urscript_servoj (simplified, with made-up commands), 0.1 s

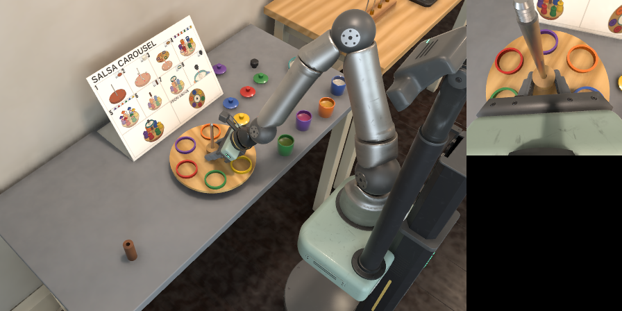R joints 22 25 46 140 29 -27 -39, 490 165 66, 65 26 -72, 37 -93 0, 39. Torso joints 468. Base. Camera -180 816 1203, 42 -47 -78, -74 -67 0
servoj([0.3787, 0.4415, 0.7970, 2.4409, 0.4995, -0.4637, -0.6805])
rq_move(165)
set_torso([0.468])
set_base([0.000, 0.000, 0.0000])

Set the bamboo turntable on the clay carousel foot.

servoj([0.3763, 0.4486, 0.7947, 2.4405, 0.4975, -0.4696, -0.6814])
rq_move(121)
